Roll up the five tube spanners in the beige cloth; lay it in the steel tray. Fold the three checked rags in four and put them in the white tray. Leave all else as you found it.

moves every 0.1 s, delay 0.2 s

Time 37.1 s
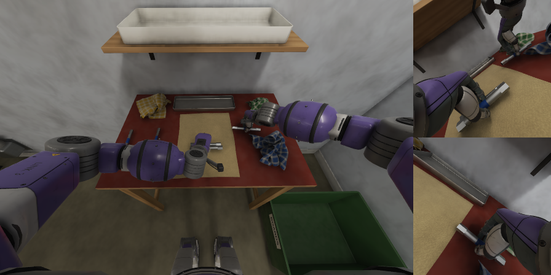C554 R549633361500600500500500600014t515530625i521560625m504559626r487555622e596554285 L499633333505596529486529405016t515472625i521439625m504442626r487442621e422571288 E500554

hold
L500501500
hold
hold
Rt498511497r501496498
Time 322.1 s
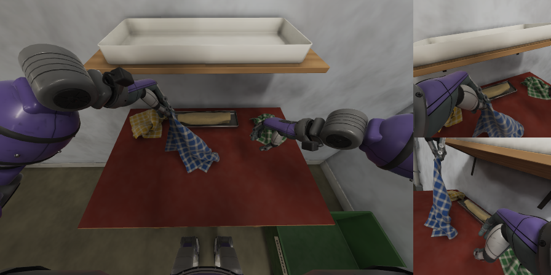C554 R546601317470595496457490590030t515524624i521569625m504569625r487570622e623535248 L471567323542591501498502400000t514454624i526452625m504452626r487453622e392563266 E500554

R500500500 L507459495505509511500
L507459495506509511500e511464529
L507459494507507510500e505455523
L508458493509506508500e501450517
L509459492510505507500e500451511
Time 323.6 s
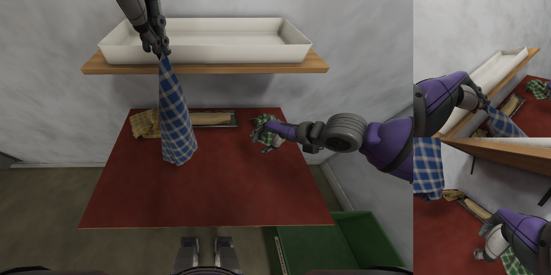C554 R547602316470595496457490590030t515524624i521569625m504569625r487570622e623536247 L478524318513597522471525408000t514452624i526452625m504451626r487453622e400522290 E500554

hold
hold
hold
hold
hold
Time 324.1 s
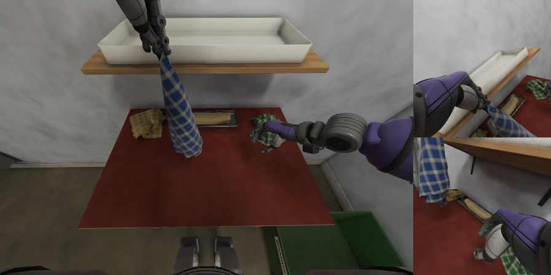C554 R547602316470595496457490590030t515524624i521569625m504569625r487570622e623536247 L478524318513597522471525408000t514452624i526452625m504451626r487453622e400522290 E500554

hold
hold
hold
hold
hold
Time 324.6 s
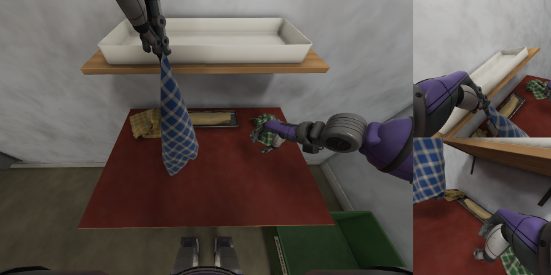C554 R547602316470595496457490590030t515524624i521569625m504569625r487570622e623536247 L478524318513597522471525408000t514452624i526452625m504451626r487453622e400522290 E500554

hold
hold
hold
hold
hold
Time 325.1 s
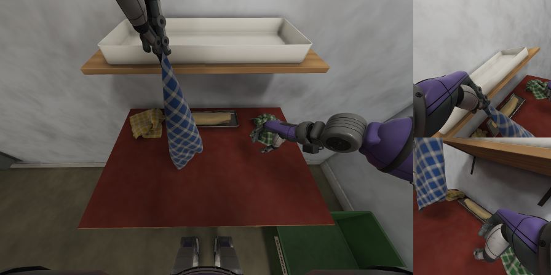C554 R547602316470595496457490590030t515524624i521569625m504569625r487570622e623536247 L478524318513597522471525408000t514452624i526452625m504451626r487453622e400522290 E500554

hold
hold
hold
hold
hold
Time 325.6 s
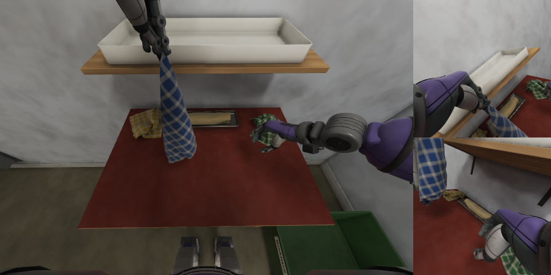C554 R547602316470595496457490590030t515524624i521569625m504569625r487570622e623536247 L478524318513597522471525408000t514452624i526452625m504451626r487453622e400522290 E500554

hold
hold
hold
hold
hold
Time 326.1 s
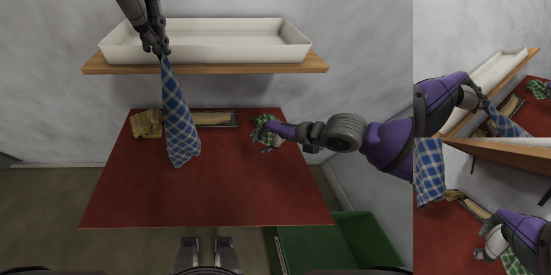C554 R547602316470595496457490590030t515524624i521569625m504569625r487570622e623536247 L478524318513597522471525408000t514452624i526452625m504451626r487453622e400522290 E500554

hold
hold
hold
hold
hold
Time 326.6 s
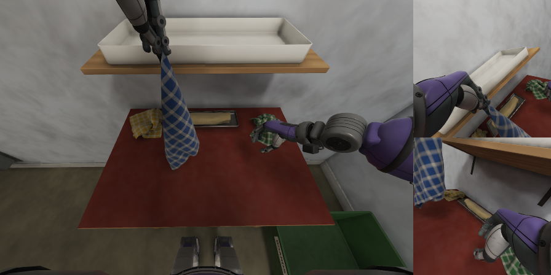C554 R547602316470595496457490590030t515524624i521569625m504569625r487570622e623536247 L478524318513597522471525408000t514452624i526452625m504451626r487453622e400522290 E500554

hold
hold
hold
hold
hold
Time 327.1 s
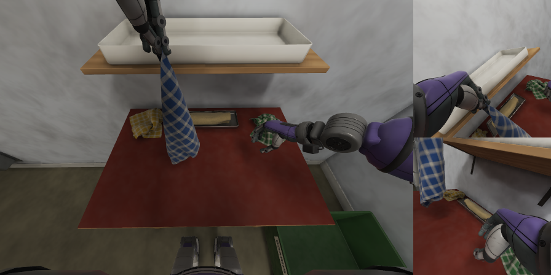C554 R547602316470595496457490590030t515524624i521569625m504569625r487570622e623536247 L478524318513597522471525408000t514452624i526452625m504451626r487453622e400522290 E500554

L500500500500503501500
L500500500500506501500
L500500500500510500500
L500500499500514500500
L500500499500516500500
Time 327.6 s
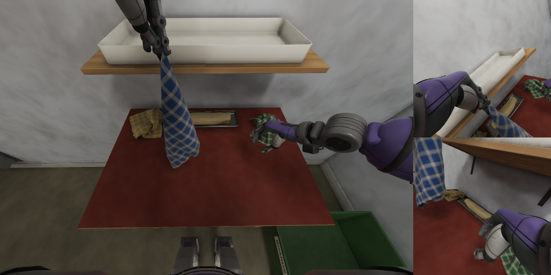C554 R547602316470595496457490590030t515524624i521569625m504569625r487570622e623536247 L478524318513597521466525409000t514452624i526452625m504451626r487453622e399523289 E500554

L500500500500516501500
L500500500500515501500
L501500500499515500500
L501500499499515500500
L501500500500515500500
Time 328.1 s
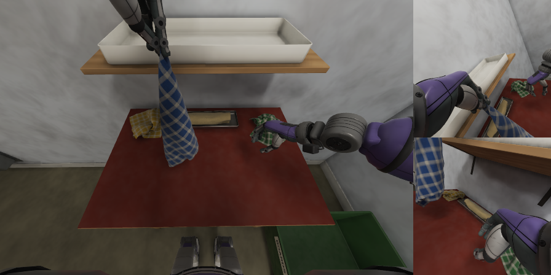C554 R547602316470595496457490590030t515524624i521569625m504569625r487570622e623536247 L479524317517597517444524421000t514452624i526452625m504450626r487453622e395528286 E500554

L500500500500515500500
L500500500499515501500
L501500500499516501500
L501500500500516500500
L501500499500515500500
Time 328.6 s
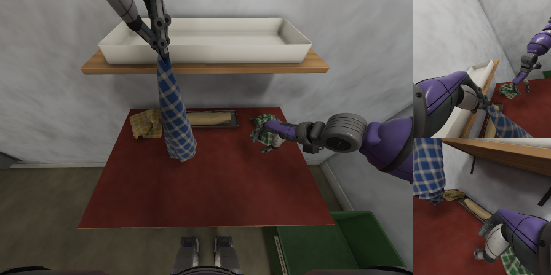C554 R547602316470595496457490590030t515524624i521569625m504569625r487570622e623536247 L479524317520597510423523441000t514452624i526453625m504450627r487453622e395531285 E500554

L501500499500515501500
L501500500500515501500
L501500500499516501500
L501500500499516500500
L501500500500515500500
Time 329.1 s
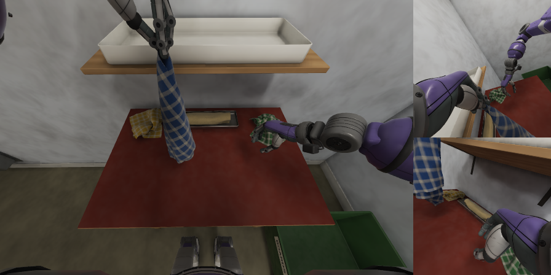C554 R547602316470595496457490590030t515524624i521569625m504569625r487570622e623536247 L480524316522598504409522465000t514452624i526453624m504449627r487453622e397534287 E500554

L501500500500515501500
L501500500500515501500
L501500500500516501500
L501500500499515501500
L501500499499515501500
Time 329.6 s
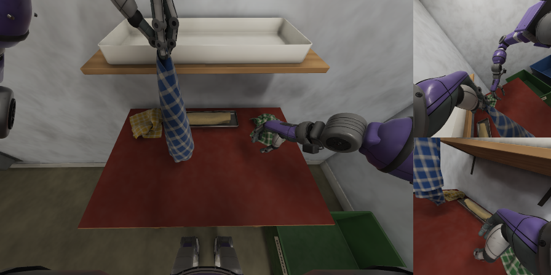C554 R547602316470595496457490590030t515524624i521569625m504569625r487570622e623536247 L480524316521598498403521491000t513451624i525454624m504449627r487453622e402536291 E500554

L501500499500515500500
L501500500500512500500
L501499500500509501500
hold
L500500500
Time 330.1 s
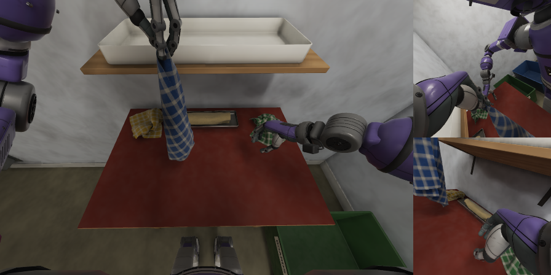C554 R547602316470595496457490590030t515524624i521569625m504569625r487570622e623536247 L481524316519598492403520515000t513451623i525454624m504449627r487453622e408536296 E500554

L500501500500500500500
hold
L500500500
hold
hold
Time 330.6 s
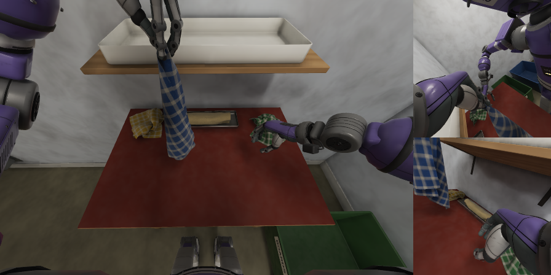C554 R547602316470595496457490590030t515524624i521569625m504569625r487570622e623536247 L481524315518598492404520518000t513451623i525454624m504448627r487453622e410536297 E500554

hold
hold
hold
hold
hold
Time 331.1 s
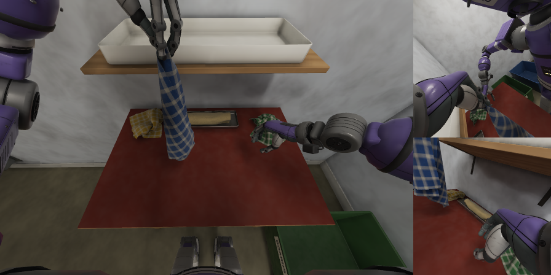C554 R547602316470595496457490590030t515524624i521569625m504569625r487570622e623536247 L481524315518598492404520518000t513451623i525454624m504448627r487453622e410536297 E500554

hold
hold
hold
hold
hold
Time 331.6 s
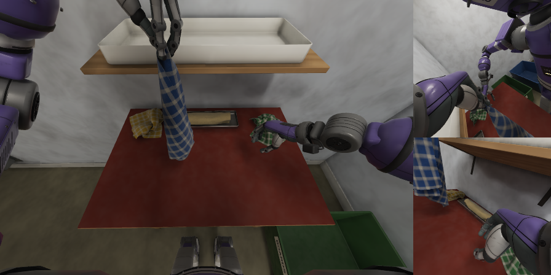C554 R547602316470595496457490590030t515524624i521569625m504569625r487570622e623536247 L481524315518598492404520518000t513451623i525454624m504448627r487453622e410536297 E500554

hold
hold
hold
hold
hold
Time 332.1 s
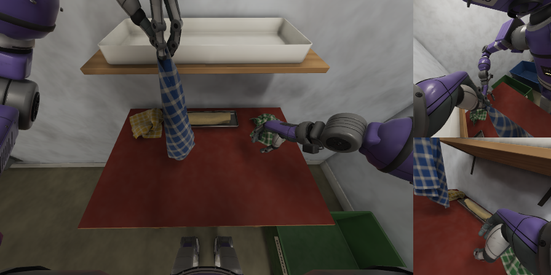C554 R547602316470595496457490590030t515524624i521569625m504569625r487570622e623536247 L481524315518598492404520518000t513451623i525454624m504448627r487453622e410536297 E500554

hold
hold
hold
hold
hold
hold
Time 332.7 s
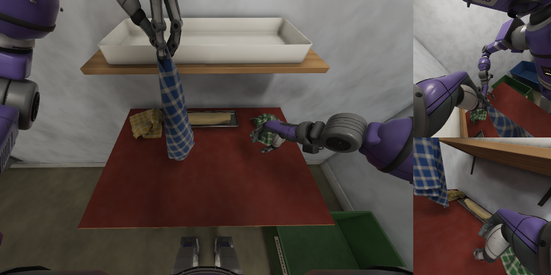C554 R547602316470595496457490590030t515524624i521569625m504569625r487570622e623536247 L481524315518598492404520518000t513451623i525454624m504448627r487453622e410536297 E500554

hold
hold
hold
hold
R497499500499499502500 L501500500500502500500
R494499501498497504500 L501499499500505500500
